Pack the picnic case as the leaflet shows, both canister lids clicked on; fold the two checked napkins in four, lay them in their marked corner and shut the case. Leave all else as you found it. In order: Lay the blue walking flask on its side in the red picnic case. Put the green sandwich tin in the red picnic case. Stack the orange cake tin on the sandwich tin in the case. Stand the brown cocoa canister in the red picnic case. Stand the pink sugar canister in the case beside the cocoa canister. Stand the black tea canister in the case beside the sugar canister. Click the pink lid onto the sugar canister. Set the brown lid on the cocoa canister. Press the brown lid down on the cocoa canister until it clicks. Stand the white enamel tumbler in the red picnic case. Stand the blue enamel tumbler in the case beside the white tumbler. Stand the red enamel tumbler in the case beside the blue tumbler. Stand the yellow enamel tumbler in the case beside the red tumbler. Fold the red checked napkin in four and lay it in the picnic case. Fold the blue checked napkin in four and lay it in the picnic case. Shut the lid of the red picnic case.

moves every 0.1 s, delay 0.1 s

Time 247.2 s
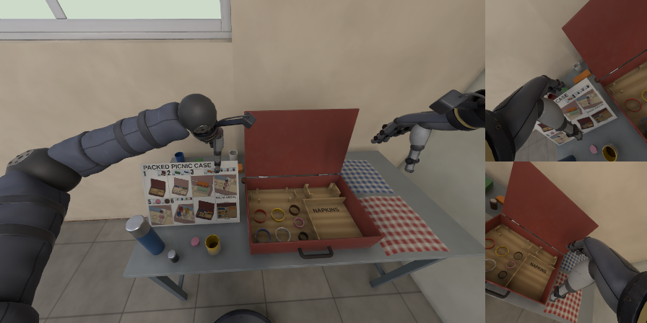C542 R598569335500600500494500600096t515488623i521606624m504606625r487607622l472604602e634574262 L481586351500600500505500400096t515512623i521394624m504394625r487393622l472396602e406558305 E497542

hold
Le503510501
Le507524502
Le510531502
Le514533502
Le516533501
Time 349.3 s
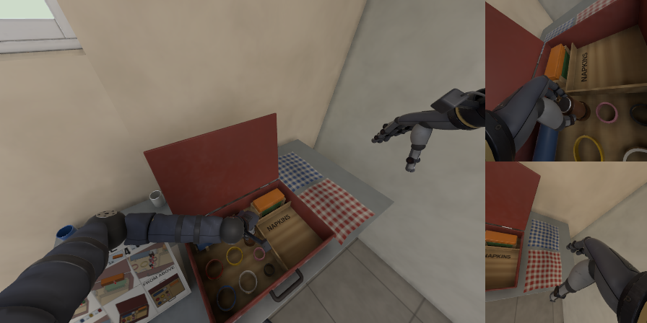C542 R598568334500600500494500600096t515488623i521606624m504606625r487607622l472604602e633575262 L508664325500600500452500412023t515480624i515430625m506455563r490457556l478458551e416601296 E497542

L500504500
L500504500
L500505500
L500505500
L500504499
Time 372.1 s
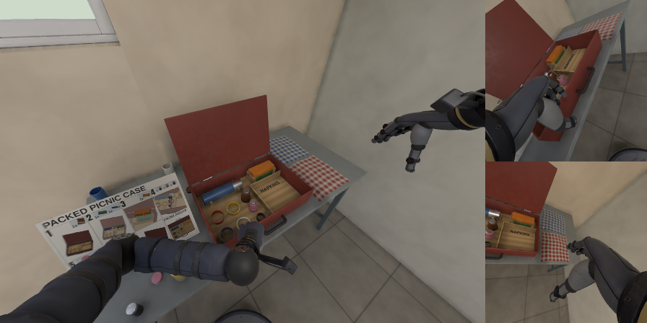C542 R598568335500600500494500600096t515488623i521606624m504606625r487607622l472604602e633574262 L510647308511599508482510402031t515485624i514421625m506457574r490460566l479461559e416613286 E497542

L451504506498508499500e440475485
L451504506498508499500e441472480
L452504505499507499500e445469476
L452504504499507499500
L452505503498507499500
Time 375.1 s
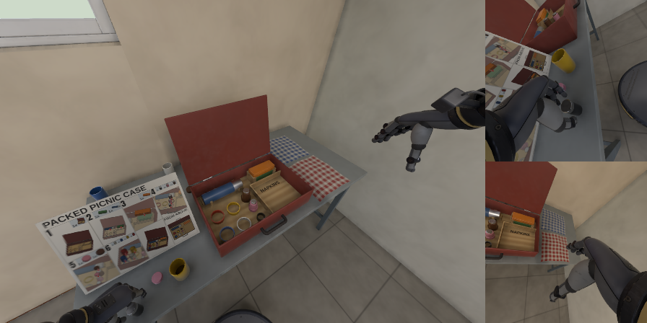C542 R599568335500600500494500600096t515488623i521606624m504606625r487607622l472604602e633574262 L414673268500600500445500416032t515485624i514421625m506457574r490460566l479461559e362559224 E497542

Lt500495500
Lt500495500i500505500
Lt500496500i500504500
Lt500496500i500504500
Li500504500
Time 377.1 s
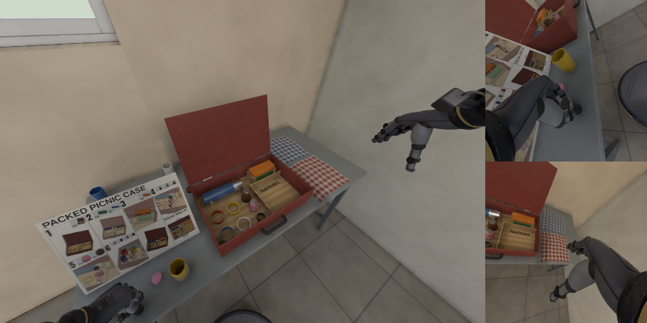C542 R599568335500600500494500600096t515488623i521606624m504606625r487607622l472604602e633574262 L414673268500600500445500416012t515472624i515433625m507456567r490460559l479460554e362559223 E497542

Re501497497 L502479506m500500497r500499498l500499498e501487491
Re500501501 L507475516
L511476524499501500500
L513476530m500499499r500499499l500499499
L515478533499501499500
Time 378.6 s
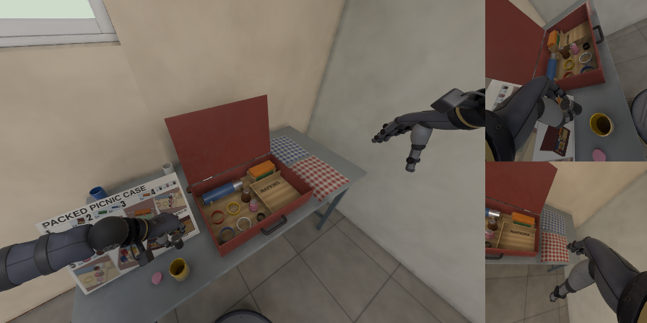C542 R599568335500600500494500600096t515488623i521606624m504606625r487607622l472604602e634574262 L448642312502600496442498419013t515472624i515433625m507456563r490458556l478458551e368579254 E497542

L547494521
L547497521501500500500
L547499521501501500500
L547501522
L546503523501501500500
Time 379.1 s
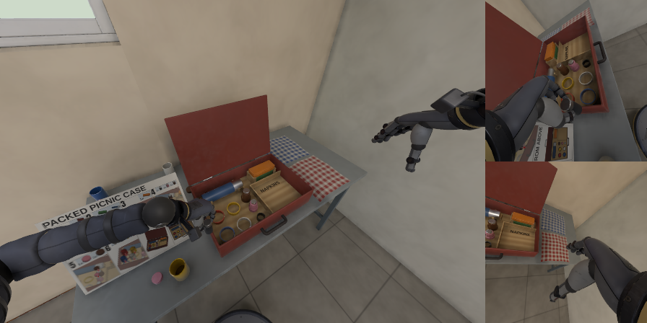C542 R598568334500600500494500600096t515488623i521606624m504606625r487607622l472604602e633574262 L474640324502600497441499419013t515472624i515433625m507456563r490458556l478458551e386594276 E497542

L545506523
L544508523502501501500
L544510524e543509527
L544511524502501500500
L544511524
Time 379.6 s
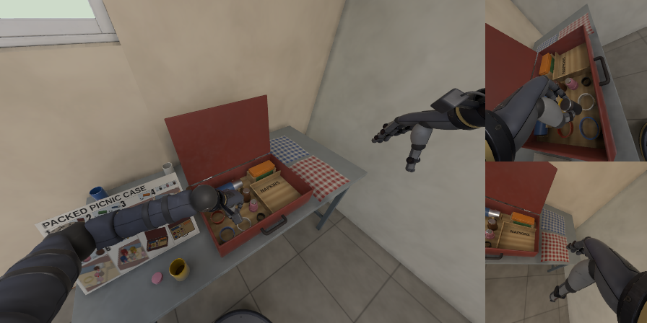C542 R598568334500600500494500600096t515488623i521606624m504606625r487607622l472604602e633574262 L498645337501600499440499420013t515472624i515433625m507456563r490458556l478458551e409601292 E497542

L543511524501501500500
L540514523501501500500e543502515
L536518520502501500500e539498513
L525525514e528502506
L512530508501500500500
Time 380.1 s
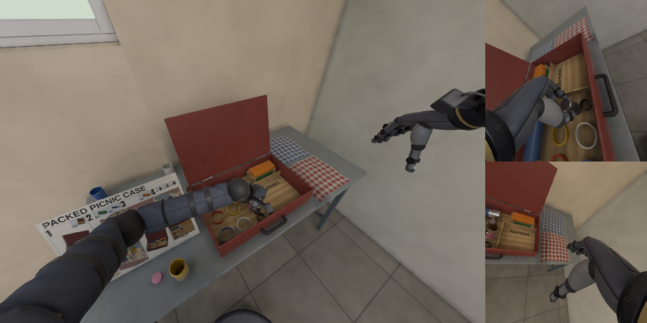C542 R598568334500600500494500600096t515488623i521606624m504606625r487607622l472604602e633574262 L518652348500600500438500421013t515472624i515433625m507456563r490458556l478458551e427602299 E497542

L503527503
L500519501
L500510500
hold
hold
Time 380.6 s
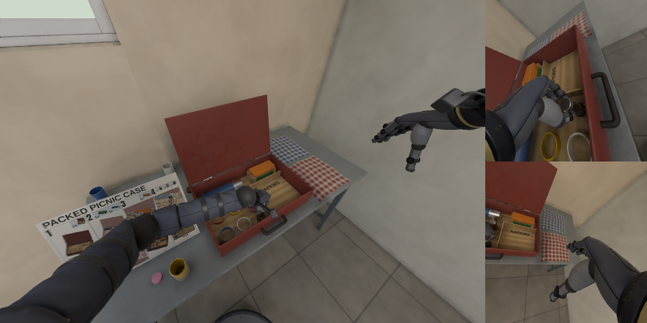C542 R599568335500600500494500600096t515488623i521606624m504606625r487607622l472604602e634574262 L522663350500600500438500421013t515472624i515433625m507456563r490458556l478458551e434605298 E497542

hold
hold
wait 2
L499499499
hold
hold
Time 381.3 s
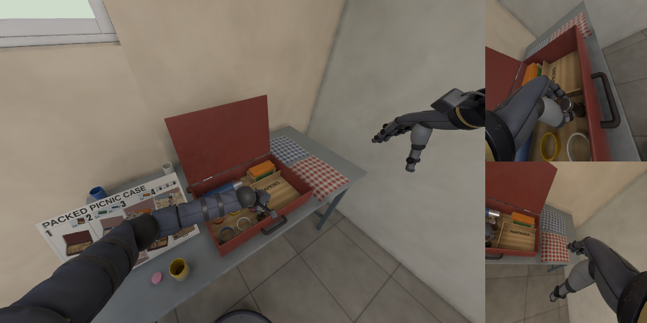C542 R598568335500600500494500600096t515488623i521606624m504606625r487607622l472604602e633574262 L521663350500600501438501421013t515472624i515433625m507456563r490458556l478458551e433605297 E497542

hold
L501501500
L501503499502500499500
L501505499503500498500
L500505499
L500505499501500499500
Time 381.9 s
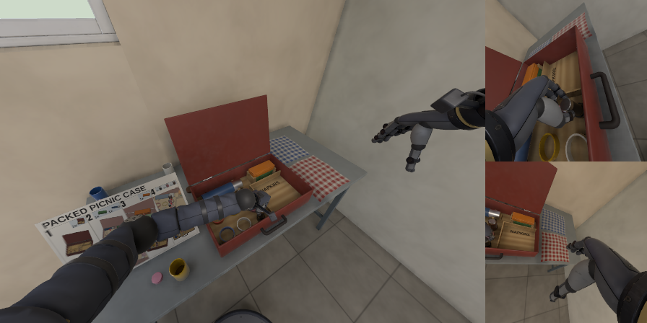C542 R598568335500600500494500600096t515488623i521606624m504606625r487607622l472604602e633574262 L522665350502600503438504421013t515472624i515433625m507456563r490458556l478458551e433607296 E497542

L500506500
L500506500
L500505500
L500505500
L500506499
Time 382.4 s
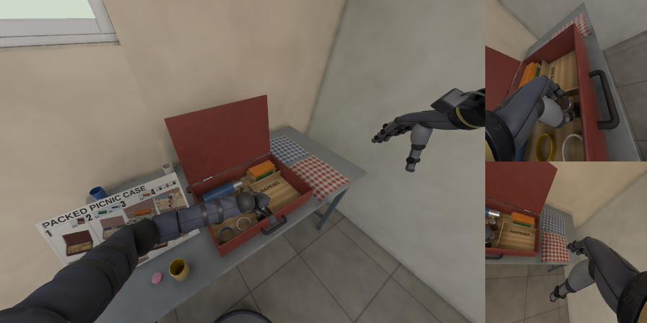C542 R598568335500600500494500600096t515488623i521606624m504606625r487607622l472604602e633574262 L522668350502600504438504421013t515472624i515433625m507456563r490458556l478458551e433608295 E497542

L500506499
L499505500
L499505500
hold
L500501500
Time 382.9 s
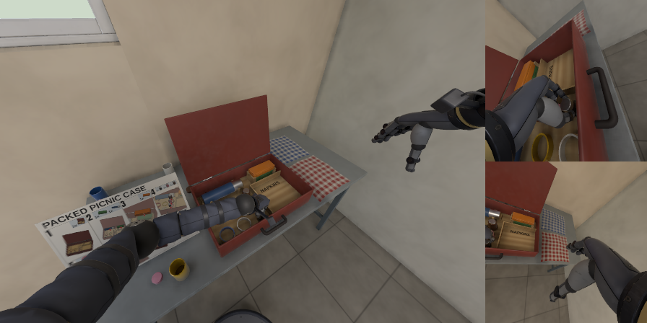C542 R598568335500600500494500600096t515488623i521606624m504606625r487607622l472604602e633574262 L522671350502600504438504421013t515472624i515433625m507456563r490458556l478458551e434609295 E497542

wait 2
Lt501484495i503516495r500499500
Lt500494499i501506499
Lt500501500i500499500r500501500
Lt500502500i500498500r500501500
Lt500503500i500497500
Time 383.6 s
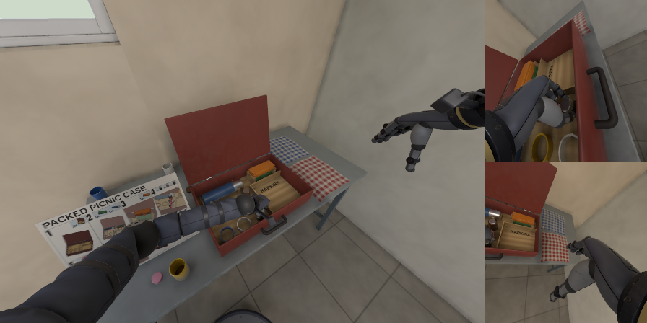C542 R598568335500600500494500600096t515488623i521606624m504606625r487607622l472604602e633574262 L522671350502600504438504421016t515474624i515431625m507456563r490458556l478458551e434609295 E497542

Lt500504500i500496500
Lt500506500i500495500m500501505r500502502l500501501
Lm500502507r500501506l501502505
Lm500501507r500501506l500501504
Lm499500506l500501503
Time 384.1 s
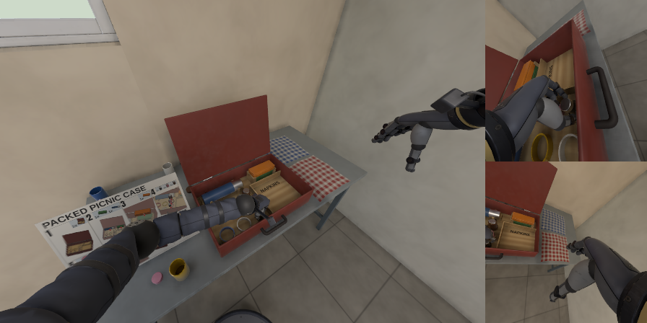C542 R598568335500600500494500600096t515488623i521606624m504606625r487607622l472604602e633574262 L522671350502600504438504421024t515481624i515426625m507457570r490460561l478460555e434609294 E497542

Lr500500502l500500502
Lm500499503r500500502
Lr500500502l501500502
Lr500500502
Lr500500502l500500502
L500499500t500504500i500496500
L500489500t500506500i500494500l500500501
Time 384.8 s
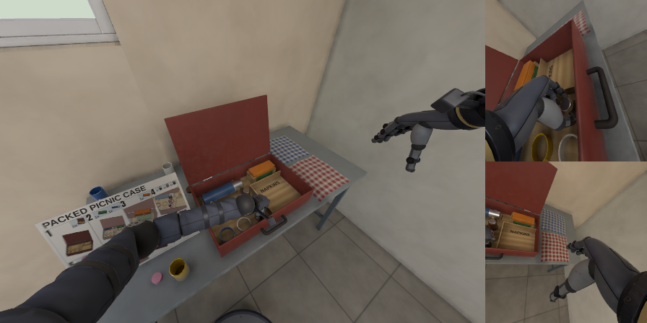C542 R598568335500600500494500600096t515488623i521606624m504606625r487607622l472604602e633574262 L522671350502600504438504421026t515482624i515425625m506456574r490460566l478460559e434609294 E497542

L499478499
L489471495i500497500
L476471490500499500500e470489501
L464477485501498500500e461491495
L458485481501497500500e457495488
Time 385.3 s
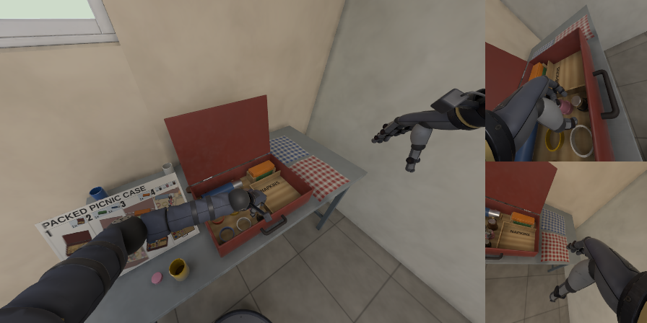C542 R598569334500600500494500600096t515488623i521606624m504606625r487607622l472604602e633574262 L513658346502600505440505420034t515487624i515419625m506456574r490460566l478460559e421605295 E497542

L455490480500497500500
L455490480500498501500
L455490480500498501500
L455490480500497500500
L455491480500497500500
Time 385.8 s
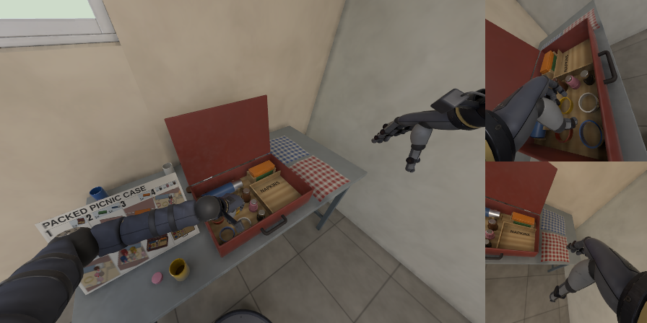C542 R598568335500600500494500600096t515488623i521606624m504606625r487607622l472604602e633574262 L488652335502600506444506417034t515487624i515419625m506456574r490460566l478460559e398602283 E497542

L455492480500497500500e461483474
L455496480500497500500
L455498480500497501500
L455502479500497501500
L455505478500497500500
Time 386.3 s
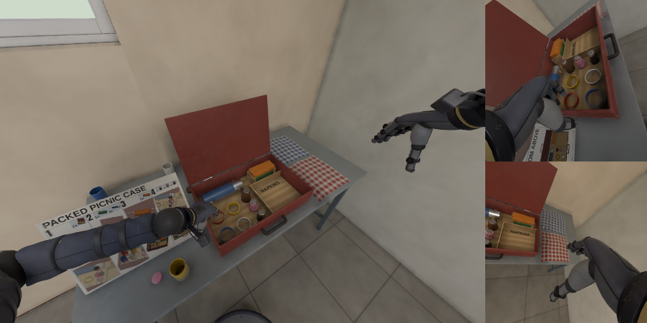C542 R598568335500600500494500600096t515488623i521606624m504606625r487607622l472604602e633574262 L464650324501600507449507414034t515487624i515419625m506456574r490460566l478460559e378593266 E497542

L456509478500497500500
L457511478499497500500
L457514478499497500500
L459516478499497500500
L460518476499497500500
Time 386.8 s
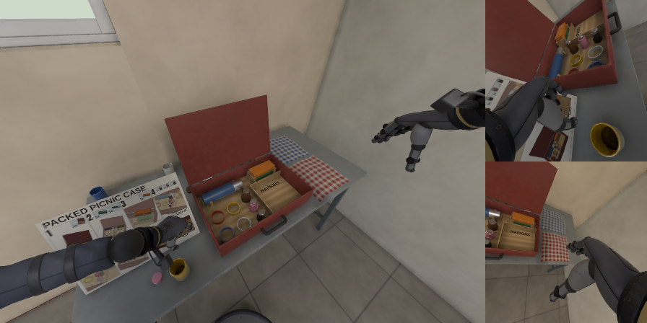C542 R599568335500600500494500600096t515488623i521606624m504606625r487607622l472604602e633574262 L441656312501600507454506412034t515487624i515419625m506456574r490460566l478460559e366581246 E497542

L462519475498497500500
L465521472498497500500
L470523469497496500500
L477525468497497500500
L483527471497497501500
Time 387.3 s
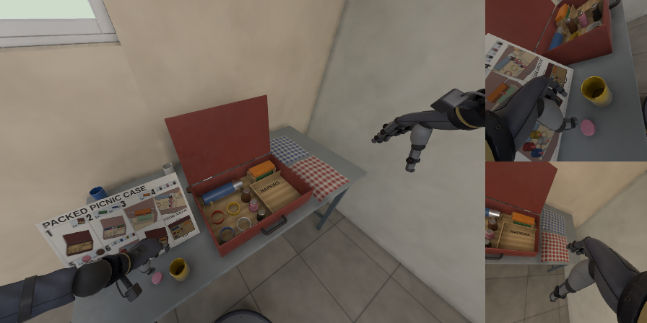C542 R599568335500600500494500600096t515488623i521606624m504606625r487607622l472604602e634574262 L424668296501600503459503409034t515487624i515419625m506456574r490460566l478460559e363571234 E497542

L490528480497498501500
L496528490
L499523496
L501515498
L501507499
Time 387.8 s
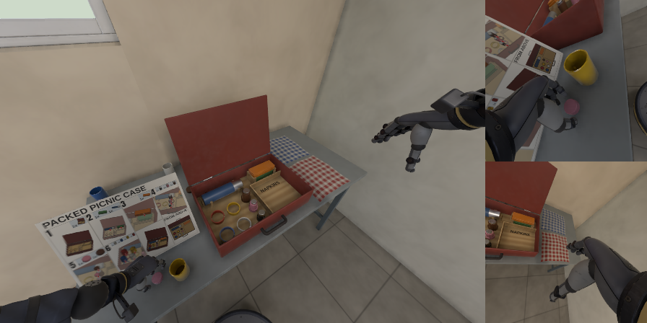C542 R599568334500600500494500600096t515488623i521606624m504606625r487607622l472604602e634574262 L421680290500600500461500408034t515487624i515419625m506456574r490460566l478460559e364576233 E497542

L500502500
hold
hold
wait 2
L500501500t500494500i500505500e500499504
hold
